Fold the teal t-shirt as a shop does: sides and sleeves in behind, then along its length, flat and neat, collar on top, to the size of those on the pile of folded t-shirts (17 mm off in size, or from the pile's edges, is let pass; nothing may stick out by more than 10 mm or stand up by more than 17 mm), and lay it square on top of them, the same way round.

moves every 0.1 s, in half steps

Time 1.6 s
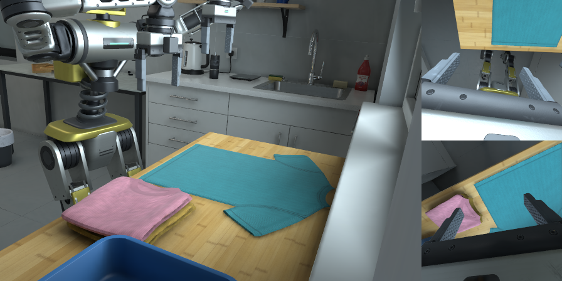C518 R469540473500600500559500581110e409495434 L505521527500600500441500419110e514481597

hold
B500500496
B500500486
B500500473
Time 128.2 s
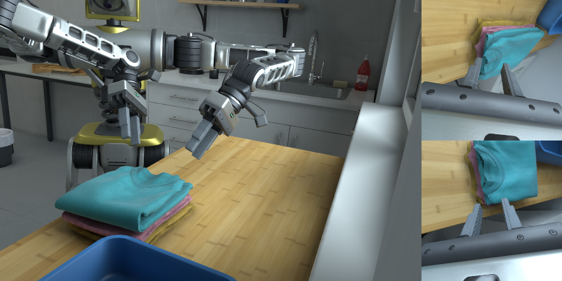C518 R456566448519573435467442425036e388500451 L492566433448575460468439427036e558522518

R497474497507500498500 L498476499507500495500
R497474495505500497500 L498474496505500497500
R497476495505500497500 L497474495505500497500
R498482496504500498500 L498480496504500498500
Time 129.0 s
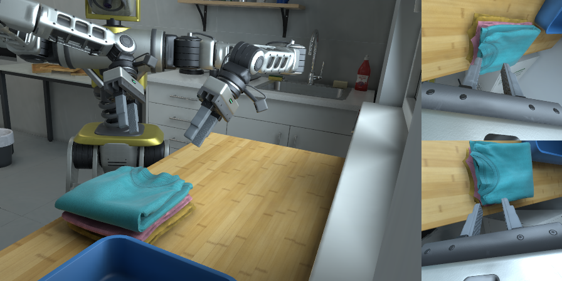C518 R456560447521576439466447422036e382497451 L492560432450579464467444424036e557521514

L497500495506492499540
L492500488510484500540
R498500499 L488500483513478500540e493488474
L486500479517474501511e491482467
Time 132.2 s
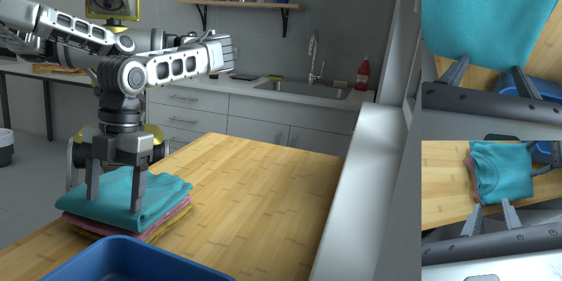C518 R456560447521576439466447422036e382497451 L461577389494599488591500459080e502516457

L500530500
L500524500
L500520500
L500516500
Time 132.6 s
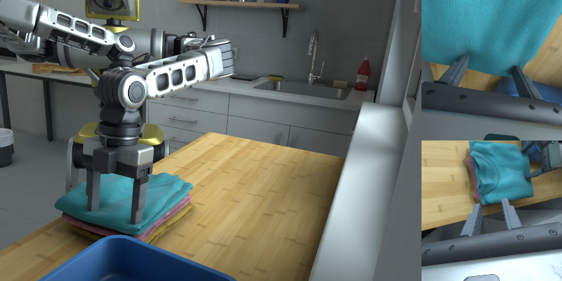C518 R456560447521576439466447422036e382497451 L461582389494599488591500459080e502519457

hold
hold
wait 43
L499492502
L499476502
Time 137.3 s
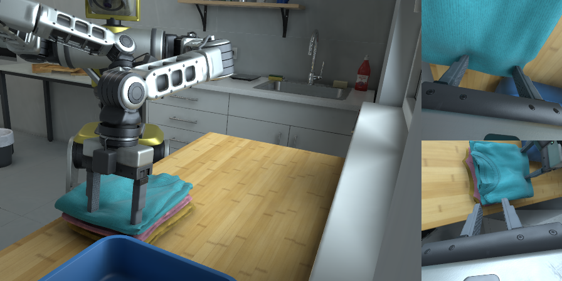C518 R456560447521576439466447422036e382497451 L461581389495599487591500459080e502518457

L497464500
L493458502
L482460506
L469466513
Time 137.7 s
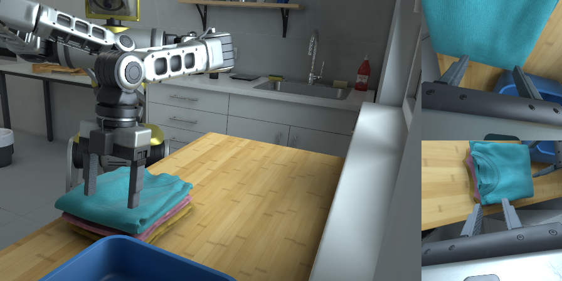C518 R456560447521576439466447422036e382497451 L459573390494599488591500459080e501514457

L457480519
L453494521
L459508519
L469516513
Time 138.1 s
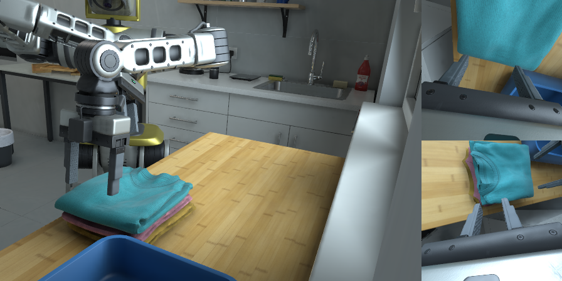C518 R456560447521576439466447422036e382497451 L449571394494599488591500459080e498513457

L485512506
L496504502
hold
hold
L500516497
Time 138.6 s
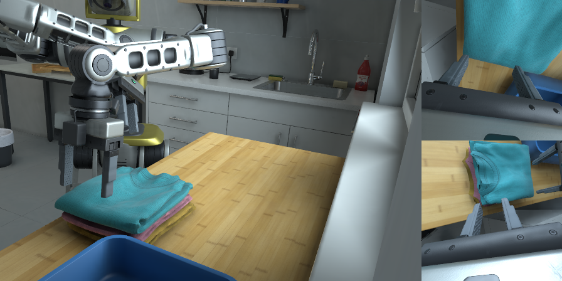C518 R456560447521576439466447422036e382497451 L447572395494599488591500459080e497513456

L498532496
L500536497
L500532500
L500526500
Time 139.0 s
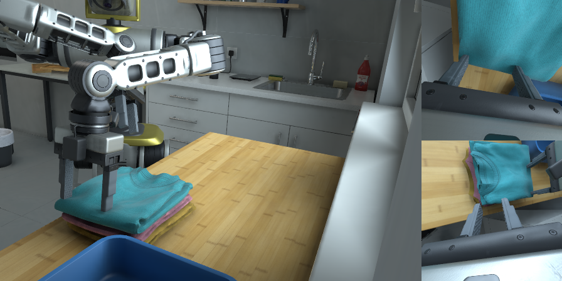C518 R456560447521576439466447422036e382497451 L447579394494599488591500459080e497517456

L500520500
L500516500
L500510500
L500506500
